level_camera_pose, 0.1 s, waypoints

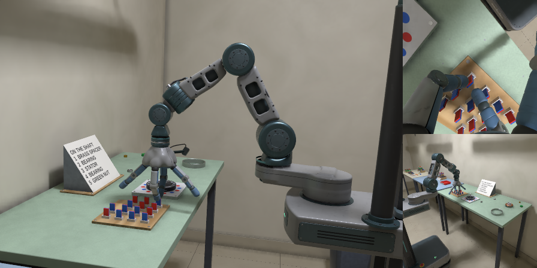R -120 402 1198, 0 100 0, -20 0 -98, 14, tips 0 -16 157, 124 0 138, 0 16 157, -124 0 138. Base. Camera 456, 1 16 99, 100 -5 0
R470600550500600500480500402014t500500500i500500500m500500500r500500500 B500500500

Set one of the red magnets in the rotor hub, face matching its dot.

R470603550500600500480500402014t500499500i500500499
